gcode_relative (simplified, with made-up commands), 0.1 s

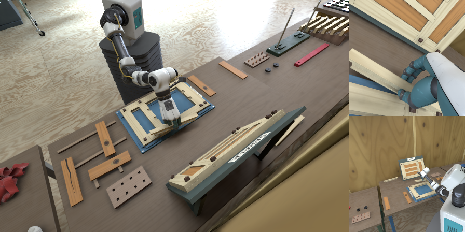R 590 -540 898, 0 0 -100, 75 -67 0, 16, tips 15 32 124, 23 61 125, 6 64 126, -10 43 56, -22 42 51. Base. Camera 824 -954 1560, -30 54 -79, 91 42 -6

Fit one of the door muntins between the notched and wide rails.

G91 G1 X0.4 Y-0.1 Z-0.3 A0.0 B0.0 C0.0 S1.3
M100 (base) 1.5 16.3 0.0
